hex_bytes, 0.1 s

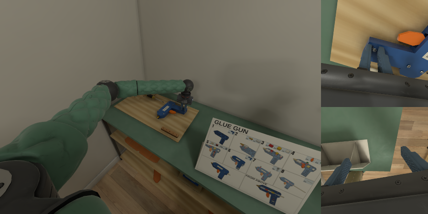R 721 312 272, 0 100 0, 94 0 -34, 110. L 177 624 706, 0 100 0, -91 0 41, 14. Base. Head 20 40. Camera 1480, 0 65 76, 100 1 0

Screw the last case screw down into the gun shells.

800800800800800800000807802800803805553CBB800800800800800
